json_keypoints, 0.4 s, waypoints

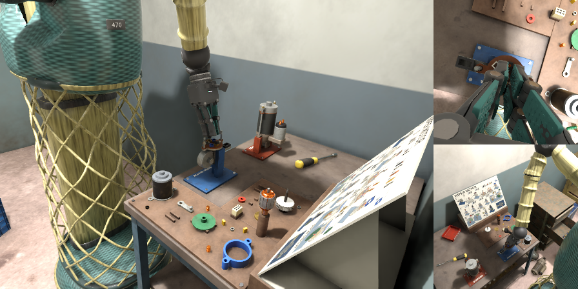R 490 123 161, 34 0 -94, 0 -100 1, 7. Base. Camera 1003 -466 490, -57 69 -43, 75 66 6
{"arm": {"points": [449.4, 123.9, 274.2, 489.9, 136.8, 161.2, 490.0, 110.0, 161.4]}, "base": [0.0, 0.0, 0.000]}

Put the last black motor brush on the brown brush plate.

{"arm": {"points": [449.8, 122.6, 261.2, 490.9, 132.9, 148.5, 491.0, 112.9, 148.4]}, "base": [-0.1, 0.0, 0.000]}
